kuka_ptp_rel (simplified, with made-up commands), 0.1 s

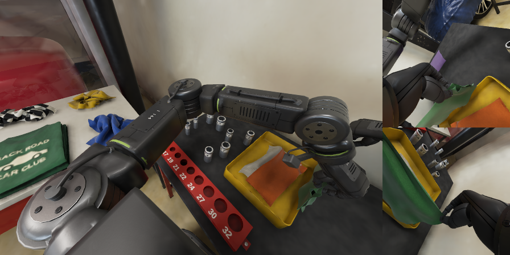R joints 96 48 -87 83 105 -57 -50, 625 -198 196, 33 -8 -94, 26 96 1, 0, tips 13 35 104, 14 48 105, 6 38 54, -8 36 49, -18 34 44. L joints 93 13 -81 104 91 -59 -18, 409 -139 194, 25 -7 -97, 26 97 0, 0, tips 11 -31 104, 14 -44 104, 6 -38 53, -9 -36 47, -18 -35 42. Torso joints 594. Base. Head 36 44. Camera 121 47 519, 58 43 -69, 59 -81 0

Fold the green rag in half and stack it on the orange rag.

R: PTP_REL {A1 -0.25, A2 -0.55, A3 -0.08, A4 -0.07, A5 -0.40, A6 0.40, A7 0.46}
L: PTP_REL {A1 -0.53, A2 0.81, A3 -0.21, A4 0.58, A5 -0.27, A6 0.23, A7 -0.36}
L: GRIP(0.3)
